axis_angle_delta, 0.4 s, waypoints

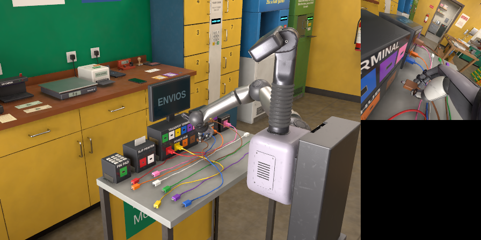R 572 -279 909, 38 -10 -92, -20 -98 2, 10, tips 12 26 105, 21 49 106, 5 47 105, -8 36 47. Base. Camera -410 949 1617, 63 -69 -36, -74 -67 -1

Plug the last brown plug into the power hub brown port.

position: 1.0 0.1 -0.5; rotation: -0.02 0.83 -0.55 0.9; gripper: 0.0; thumb: 0.3 2.1 -0.7; index: -0.3 -1.2 -0.5; middle: 0.0 -0.9 -0.5; ring: 0.0 0.0 0.0
base: 0.0 0.0 0.0
